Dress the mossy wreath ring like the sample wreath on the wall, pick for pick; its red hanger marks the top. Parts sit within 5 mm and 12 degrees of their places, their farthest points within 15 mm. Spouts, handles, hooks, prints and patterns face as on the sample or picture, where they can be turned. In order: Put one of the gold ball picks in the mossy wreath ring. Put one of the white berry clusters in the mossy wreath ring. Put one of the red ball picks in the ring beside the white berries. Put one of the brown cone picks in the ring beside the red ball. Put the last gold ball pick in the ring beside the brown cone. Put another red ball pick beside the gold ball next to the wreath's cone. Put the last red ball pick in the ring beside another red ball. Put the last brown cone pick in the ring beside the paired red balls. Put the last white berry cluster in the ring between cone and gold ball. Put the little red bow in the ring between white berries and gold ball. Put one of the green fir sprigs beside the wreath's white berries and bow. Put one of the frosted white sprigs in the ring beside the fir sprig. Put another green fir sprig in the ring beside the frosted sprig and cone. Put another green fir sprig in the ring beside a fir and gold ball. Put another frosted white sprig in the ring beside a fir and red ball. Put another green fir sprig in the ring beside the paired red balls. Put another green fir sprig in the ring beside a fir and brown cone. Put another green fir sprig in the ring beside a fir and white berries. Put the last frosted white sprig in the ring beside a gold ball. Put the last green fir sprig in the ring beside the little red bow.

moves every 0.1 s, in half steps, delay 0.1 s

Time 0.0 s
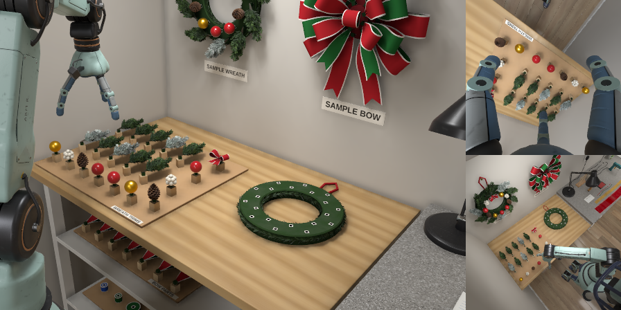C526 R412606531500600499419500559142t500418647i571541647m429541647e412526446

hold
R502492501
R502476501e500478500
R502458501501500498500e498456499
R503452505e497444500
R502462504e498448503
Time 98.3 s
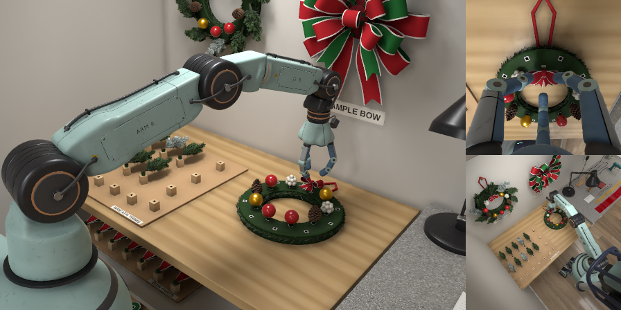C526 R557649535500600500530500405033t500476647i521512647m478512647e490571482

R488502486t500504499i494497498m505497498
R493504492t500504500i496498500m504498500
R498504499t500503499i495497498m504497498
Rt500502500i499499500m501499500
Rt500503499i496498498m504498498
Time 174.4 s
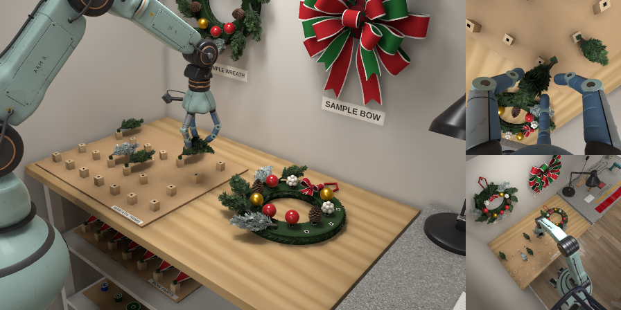C526 R477636557497600502555500583050t500457647i523515644m477516644e423530504

R578500404496576502500
R577502405496574502500
R577500403498574503500
R578500401499572502500t500526492i502485498
R577500403497570500500
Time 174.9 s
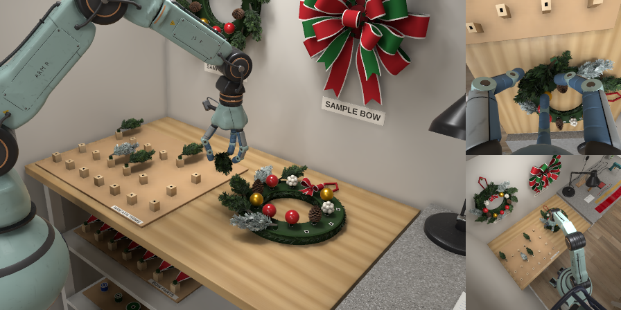C526 R501636527495600503598504518050t500457647i523515644m477516644e433532493

R576500404496568502500
R577500403496564502500
R578500401496562502500
R576502404499556502500
R573508407499552502500
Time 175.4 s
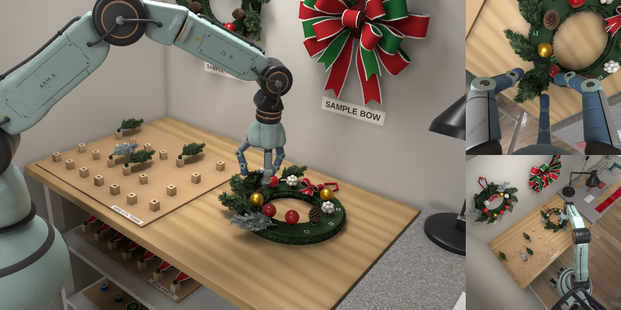C526 R522636500495600503589506455050t500456647i523515644m477516644e446541482

R564526418497544500500
R551548436497532500500
R533562462497518500500
R516562482498508499500
R505540494
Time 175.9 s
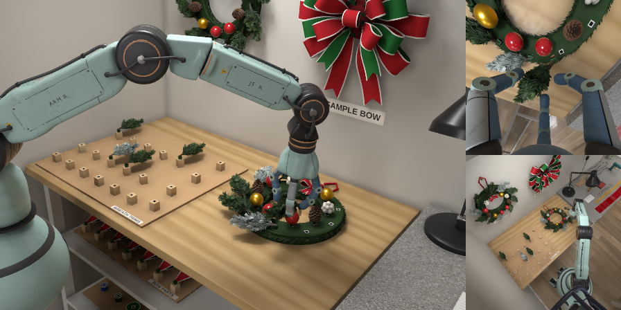C526 R538646480494600503568507427050t500456647i523515644m477516644e458556473

R501516498
R499504502
R499502502
hold
R500500500
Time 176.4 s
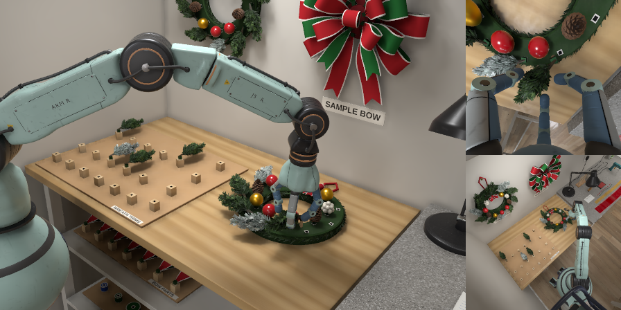C526 R538651480495600503567506426050t500456647i523515644m477516644e460559473

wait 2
R506502499
R510502500
R513504500
R516506500
R513508500
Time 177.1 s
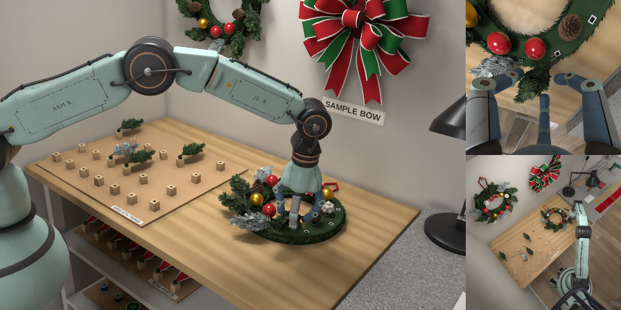C526 R540652480495600503567506426050t500456647i523515644m477516644e461561472

R508510499
R504512498
R500516497499500502500
R501514498498502503500
R502510501496502505500
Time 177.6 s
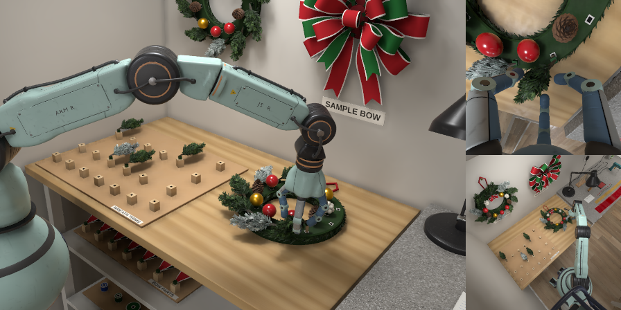C526 R542655479494600503567506426050t500456647i523515644m477516644e463565472

R502510501494500508500t500527492m500483497
R502512501494500508500
R500512500
hold
R500506500
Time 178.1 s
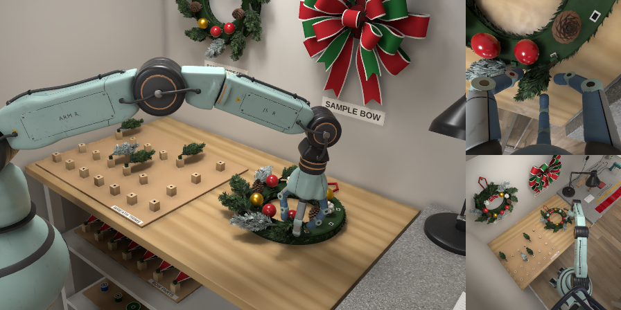C526 R542657479490599500566507426050t500456647i523514644m477515645e465571473

hold
hold
R499504502500500500500t500514497i499496499m502494498
R497502500500500497500t500499500i499500500m501500500
R494498501499500494500t500498500i502501500m498501500
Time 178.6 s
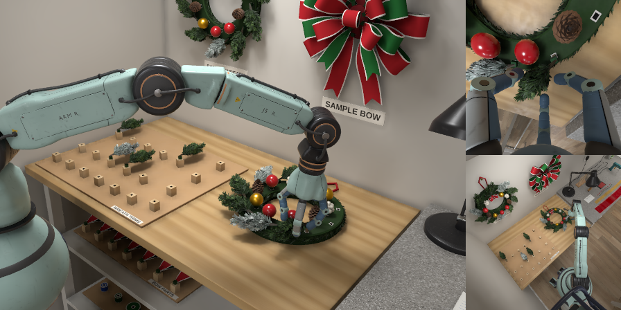C526 R542657479490600500567507426051t500456647i523515644m477516645e465571473

R494492501499500492500t500496500i504501500m496501500
R496482502499500492500t500496500i512505501m488505501
R496474502499500492500t500496500i515506502m486505501
R498472503501500493500t500499500i512505502m489504501
R500472503502500494500t500507500i496497502m505496501
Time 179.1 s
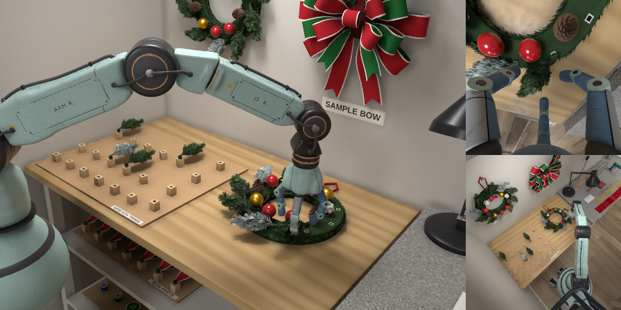C526 R541653480498600500567501426071t500450647i535520645m466521646e461561474

R508480506t500512500i490495501m510494501
R511490511t500512500m510494500
R516496518t500512500i489494500m511493500
R518500519t500512500i489493500m511493500
R516502518t500512500i489493500m511494500
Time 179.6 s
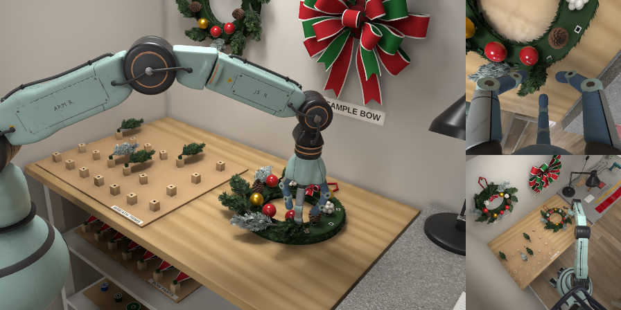C526 R544649483500600500567501426046t500465647i525515647m476514647e460561475

R515504517t500512500i489493500m511493500
R513504513t500512500m505497500
R508506509t500505500m505497500
R505506507t500505499i494497499m506497499
R503510502t500505500i494497500
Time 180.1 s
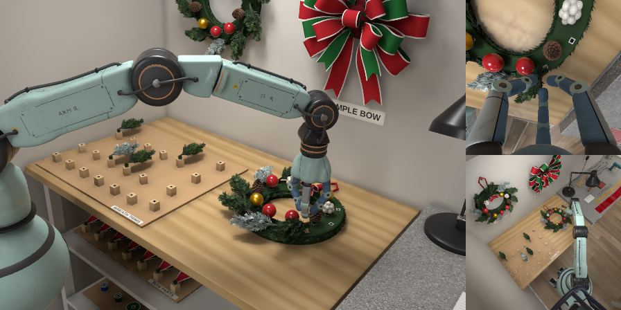C526 R547650487500600500567500425017t500480647i513507647m487507647e463567476

R502514501i495497500m505497500
R502514501t500504500i495497500m505497500
R500518500t500505500i496497500
R500524500t500505500i497498500m505498500
R502528501t500505500
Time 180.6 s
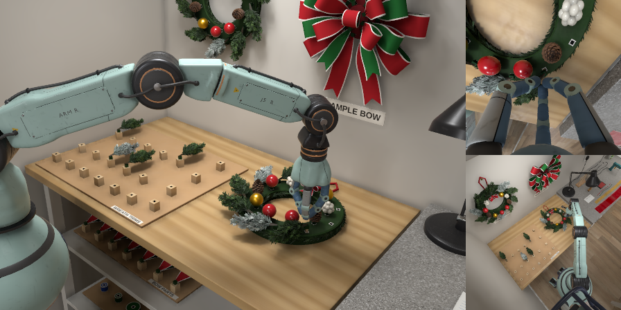C526 R548653487500600500567500425002t500487647i506503647m493503647e464569476

R500530503t500505500
R500530503t500506500m503499499
R499524502t500506499
R499522502t500507496i489495494m510494494
Rt500518489i476487483m523486483
